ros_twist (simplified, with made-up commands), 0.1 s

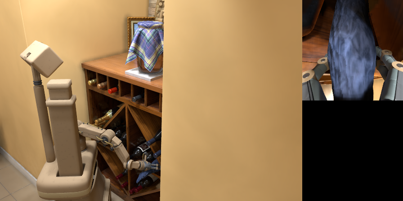R 3 -511 481, 43 -78 -45, -64 -62 45, 65, tips 0 -41 122, 10 41 123, -10 35 123. Camera -1456 -387 1603, 91 -5 -40, -6 -100 0

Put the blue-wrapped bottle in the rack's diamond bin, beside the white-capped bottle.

twist: {linear: {x: 0.077, y: -0.073, z: -0.009}, angular: {x: 0.00, y: 0.00, z: 0.00}}
gripper: {position: 0.050}
thumb: {thumb_x: 0.000, thumb_y: 0.000, thumb_z: 0.000}
index: {index_x: 0.000, index_y: 0.000, index_z: 0.000}
middle: {middle_x: 0.000, middle_y: 0.000, middle_z: 0.000}
